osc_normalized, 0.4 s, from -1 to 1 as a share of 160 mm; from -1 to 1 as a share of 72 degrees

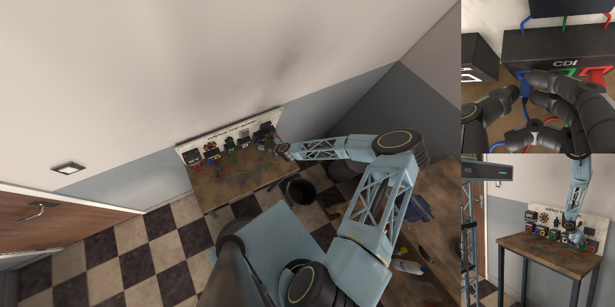R 474 585 60, 8 66 -75, 97 -23 -10, 13, tips 0 -39 176, 30 -6 165, 0 -3 167, -30 -25 125. Base. Head 56 66. Camera -27 252 1132, 23 34 -91, 83 -56 0

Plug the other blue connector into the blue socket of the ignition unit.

[0.004, 0.026, 0.000, 0.000, 0.000, 0.000, 1.00, 0.000, 0.053, -0.002, 0.000, 0.000, 0.000, 0.000, -0.013, 0.003, 0.000, 0.000, 0.000, 0.000, 0.000, 0.000, 0.000, 0.000]
